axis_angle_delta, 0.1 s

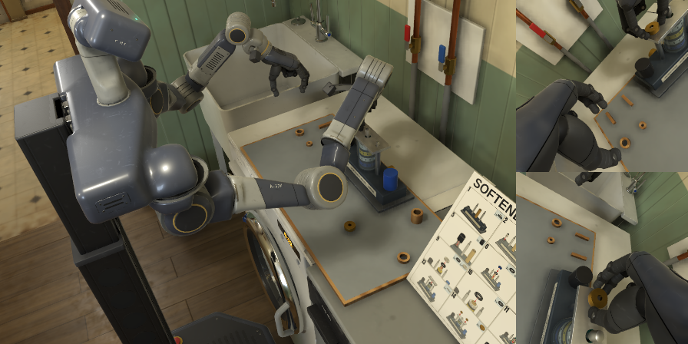R 615 50 1025, 0 -1 -100, 32 95 -1, 24, tips 15 28 125, 24 67 126, 6 67 126, -10 40 66, -21 39 59. L 505 253 1065, 0 0 -100, -97 26 0, 60, tips 15 -9 124, 24 -84 125, 7 -85 126, -10 -40 66, -21 -40 59. Base. Camera 44 -940 1839, 20 74 -64, 92 -37 -15

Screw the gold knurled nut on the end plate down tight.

right position: 0.1 0.1 0.0; rotation: 0.12 -0.09 0.99 4.0; gripper: 0.9; thumb: 0.0 0.3 0.0; index: 0.0 -0.1 -0.1; middle: 0.0 -0.2 -0.1; ring: 0.0 0.0 0.1; little: 0.0 0.0 0.0
left position: 0.0 0.0 0.0; gripper: 6.0; thumb: 0.0 0.0 0.0; index: 0.0 0.0 0.0; middle: 0.0 0.1 0.0; ring: 0.0 0.0 0.0; little: -0.1 0.0 0.0
base: 0.0 0.0 0.0
